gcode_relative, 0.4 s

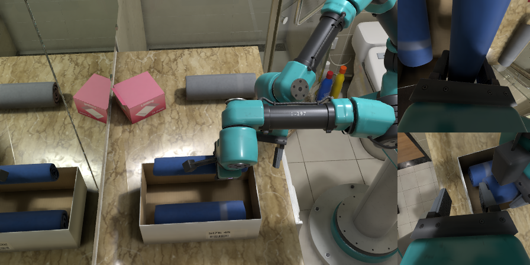R 708 59 188, 39 65 -65, 90 -42 12, 59. L 807 22 168, 1 -41 -91, -27 -88 40, 55. Camera 1064 587 1093, -20 -58 -79, -94 34 -1

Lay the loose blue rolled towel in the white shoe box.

T1 G91 G1 X-1.2 Y-0.7 Z-35.6 A0.0 B0.0 C0.0 S61.5
T2 G91 G1 X0.2 Y-0.2 Z-38.2 A0.4 B2.6 C-0.1 S48.6
